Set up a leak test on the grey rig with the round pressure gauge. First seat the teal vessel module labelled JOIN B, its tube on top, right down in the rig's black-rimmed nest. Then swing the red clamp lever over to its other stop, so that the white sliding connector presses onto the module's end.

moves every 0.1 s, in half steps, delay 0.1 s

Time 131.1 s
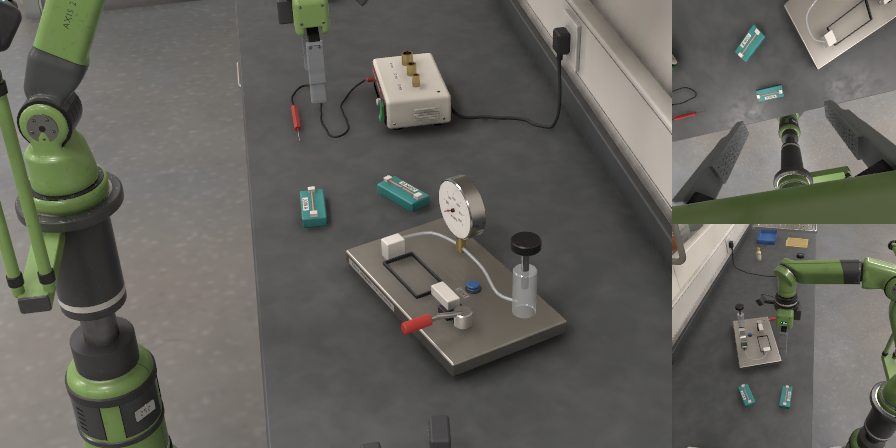C532 R481669618500600500511500401104

hold
R504504502500502500500
R508512506500508500492
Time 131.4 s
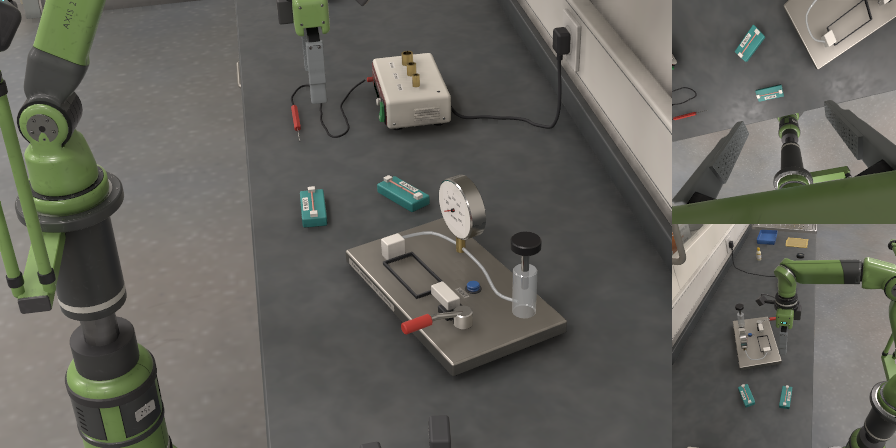C532 R481669618500600500510500400104

R518524514500516500500
R528538520500524500491
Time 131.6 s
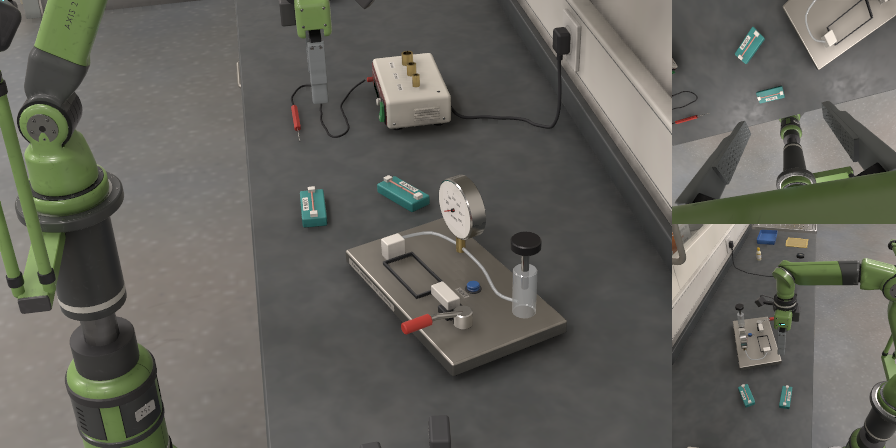C532 R483672620500600500504500400096

R538550524500532500500
R543556526500536500491
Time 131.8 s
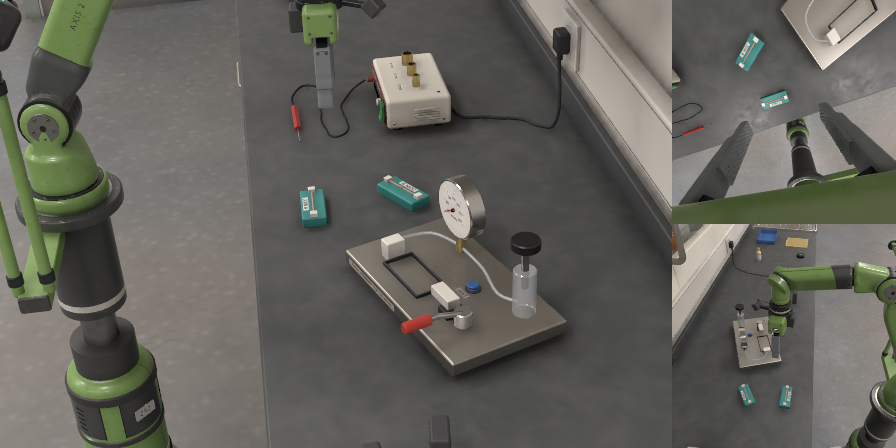C532 R487677622500600500493500400088

R544560529500538500500
R544558529501538498491
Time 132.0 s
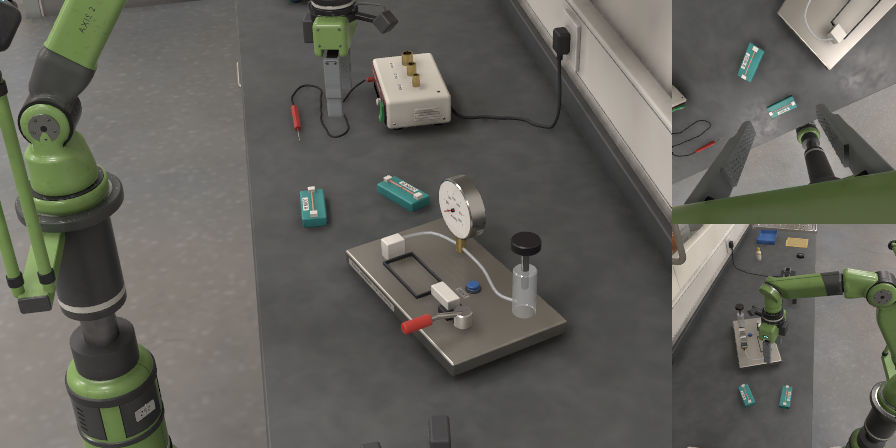C532 R492683625499600500479500402080

R544558529501538498500
R544560529501540498490
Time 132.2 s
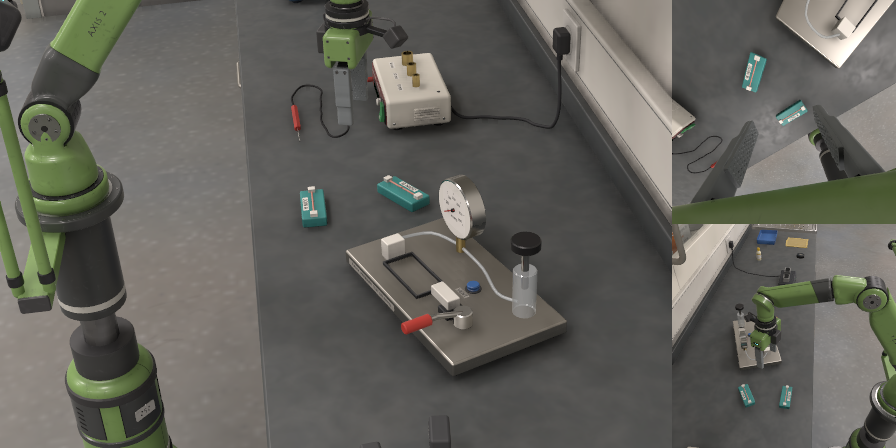C532 R497690628500600500465500406072

R542562528500538500500
R543564526500538500500
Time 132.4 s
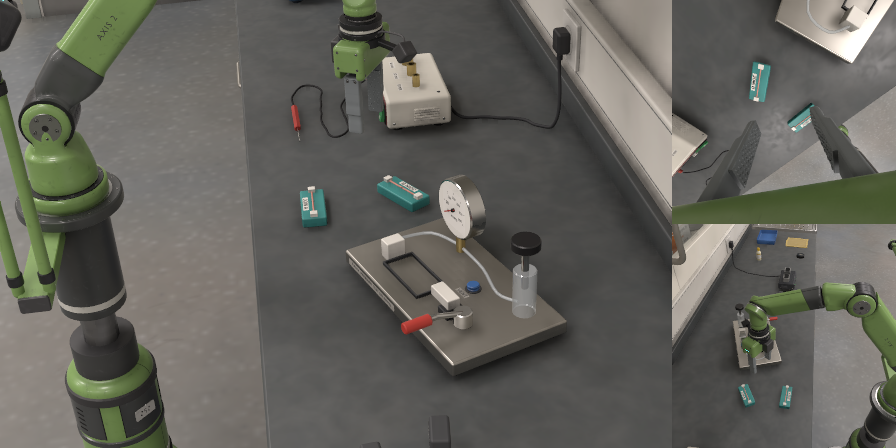C532 R501696631500600500452500412064

R543568526500540500500
R541572527501540498500
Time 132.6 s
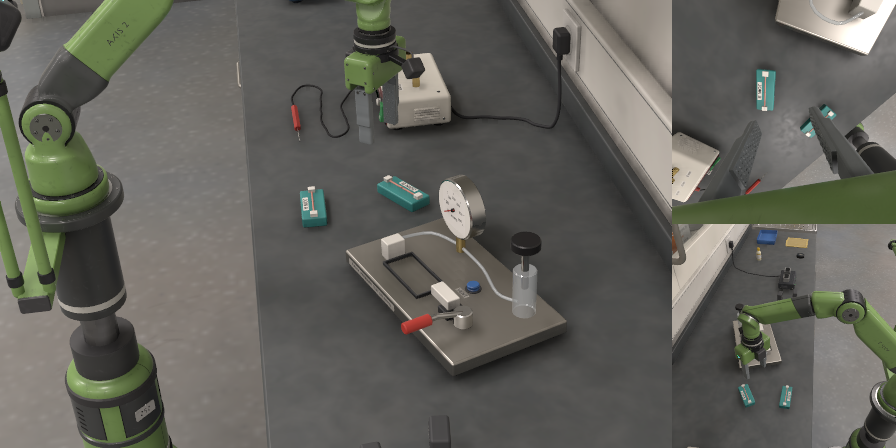C532 R506703634499600500440499420064

R536578523501538498500
R527580518501534498500
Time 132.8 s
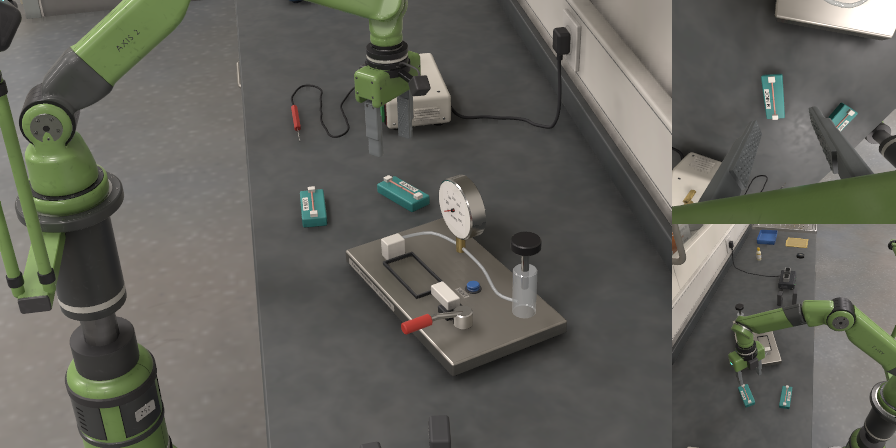C532 R510712636500600500429500429064

R519570512500526500500
R510548506500516500500
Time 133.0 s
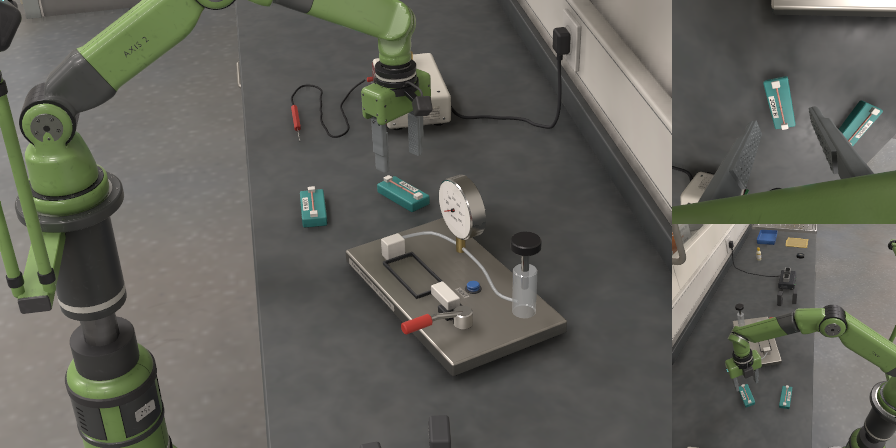C532 R512720638499600500422500437064

R504526502
R500510500501502498500
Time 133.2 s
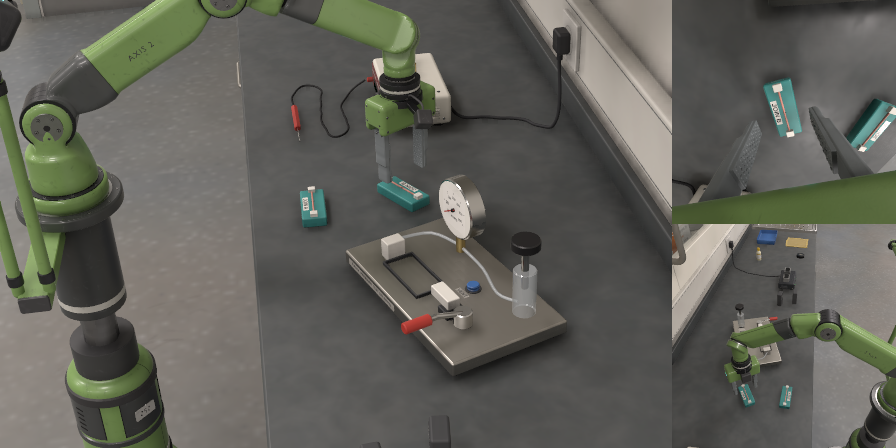C532 R513723638500600500421500439064

hold
hold
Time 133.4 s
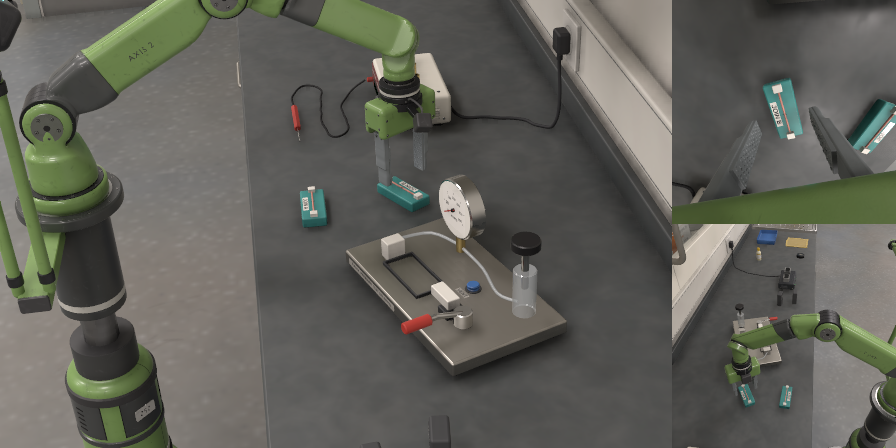C532 R512723638500600500420500439064

hold
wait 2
R500508500
